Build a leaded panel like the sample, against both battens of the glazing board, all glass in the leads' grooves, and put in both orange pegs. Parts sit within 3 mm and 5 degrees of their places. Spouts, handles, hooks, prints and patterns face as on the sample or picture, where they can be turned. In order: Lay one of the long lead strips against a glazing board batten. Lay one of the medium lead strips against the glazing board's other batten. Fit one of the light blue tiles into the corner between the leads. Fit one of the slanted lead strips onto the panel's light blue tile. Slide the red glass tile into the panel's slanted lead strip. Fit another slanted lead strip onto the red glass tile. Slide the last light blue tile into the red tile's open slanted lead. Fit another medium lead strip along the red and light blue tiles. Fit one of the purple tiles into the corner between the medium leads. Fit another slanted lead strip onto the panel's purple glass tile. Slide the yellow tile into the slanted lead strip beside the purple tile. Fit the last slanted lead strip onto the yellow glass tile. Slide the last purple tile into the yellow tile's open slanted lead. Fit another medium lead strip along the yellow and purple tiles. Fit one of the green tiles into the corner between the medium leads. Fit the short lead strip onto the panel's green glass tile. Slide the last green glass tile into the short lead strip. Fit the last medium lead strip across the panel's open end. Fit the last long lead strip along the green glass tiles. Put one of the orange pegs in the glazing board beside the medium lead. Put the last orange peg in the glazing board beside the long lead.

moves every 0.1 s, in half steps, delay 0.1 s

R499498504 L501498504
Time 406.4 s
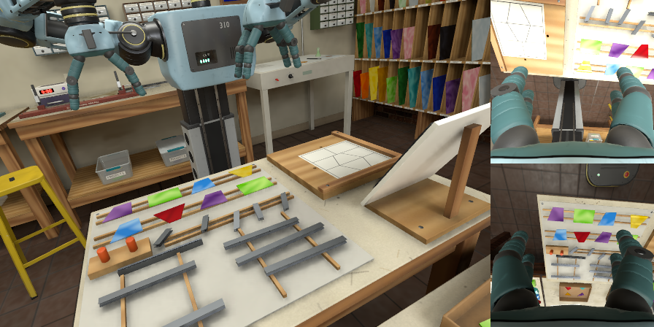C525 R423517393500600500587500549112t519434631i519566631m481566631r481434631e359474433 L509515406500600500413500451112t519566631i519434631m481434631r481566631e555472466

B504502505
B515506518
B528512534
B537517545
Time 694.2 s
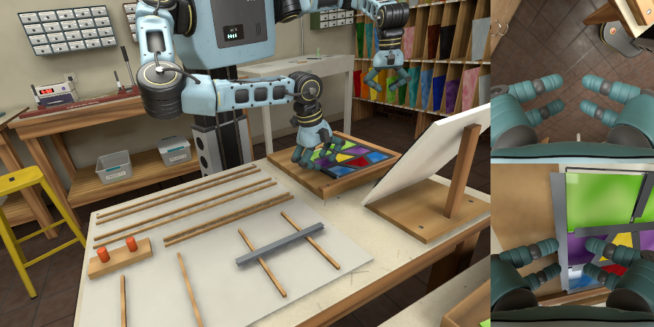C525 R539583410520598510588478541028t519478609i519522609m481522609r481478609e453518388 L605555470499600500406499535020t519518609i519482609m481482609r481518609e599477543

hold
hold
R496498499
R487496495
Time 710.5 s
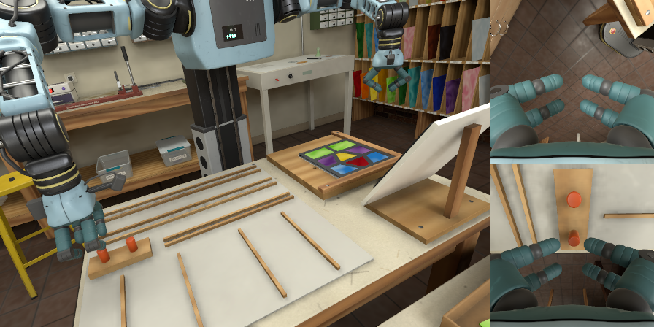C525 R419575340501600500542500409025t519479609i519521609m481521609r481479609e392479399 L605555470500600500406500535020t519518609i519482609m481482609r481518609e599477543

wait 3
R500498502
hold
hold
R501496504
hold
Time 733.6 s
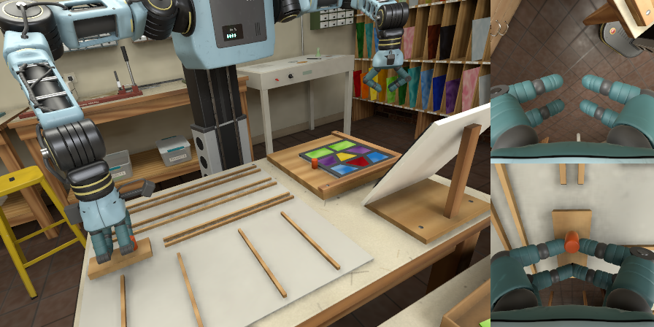C525 R429582344500600500542500409008t519488607i519512607m481505607r481495606e394483397 L605555470500600500406500535020t519518609i519482609m481482609r481518609e599477543

R503456525
R510452551
R533458586
R561468612e478466526
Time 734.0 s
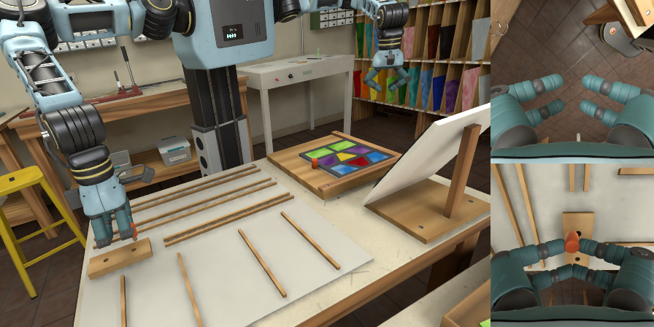C525 R431576349500600499542499409008t519488607i519512607m481505607r481495606e392479399 L605555470500600500406500535020t519518609i519482609m481482609r481518609e599477543

R596480620
R624490613
R642496606
R649496602
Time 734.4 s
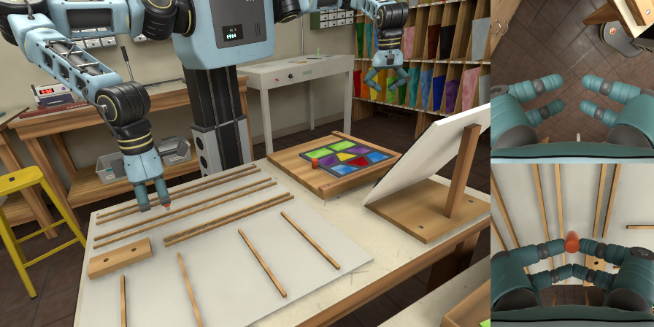C525 R446573366500600499542499409008t519488607i519512607m481505607r481495606e390476401 L605555470500600500406500535020t519518609i519482609m481482609r481518609e599477543

R651498602
R651498602
R648498606
R648498606e605608456
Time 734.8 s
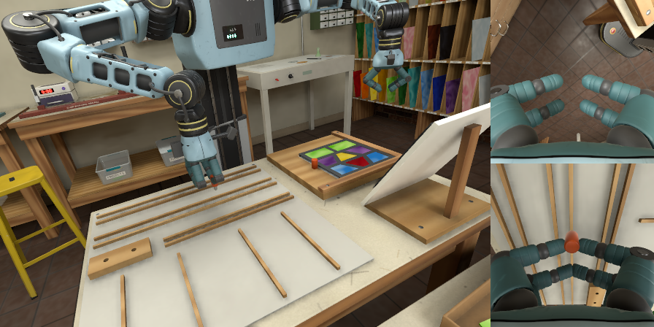C525 R467573380499600500542500409008t519488607i519512607m481505607r481495606e398488394 L605555470500600500406500535020t519518609i519482609m481482609r481518609e599477543

R645500609500500498500e622606464
R643502611
R640504614
R640506616
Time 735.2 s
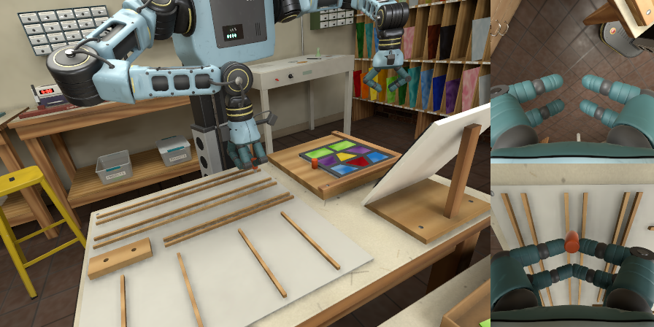C525 R493573399499600500542500409008t519488607i519512607m481505607r481495606e416506387 L605555470500600500406500535020t519518609i519482609m481482609r481518609e599477543

R639506618
R637506620e665564532
R634506621e665550544
R631506619
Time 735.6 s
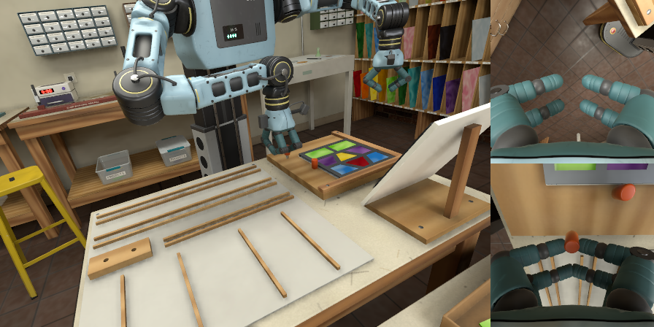C525 R513574414499600500542500409008t519488607i519512607m481505607r481495606e441520389 L605555470500600500406500535020t519518609i519482609m481482609r481518609e599477543

R619506608
R603504595
R579504571
R555502550
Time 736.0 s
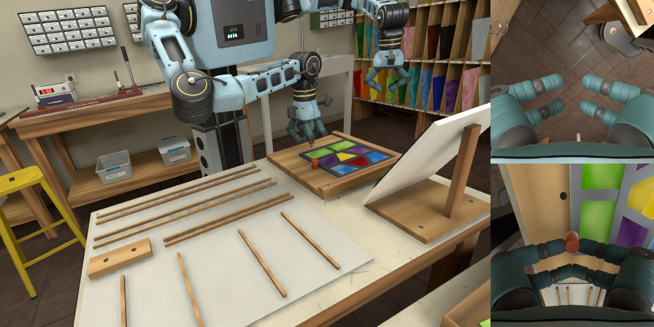C525 R535576433499600499542500409008t519488607i519512607m481505607r481495606e465525398 L605555471499600500406499535020t519518609i519482609m481482609r481518609e599477543

R529502528
hold
R503500505
hold
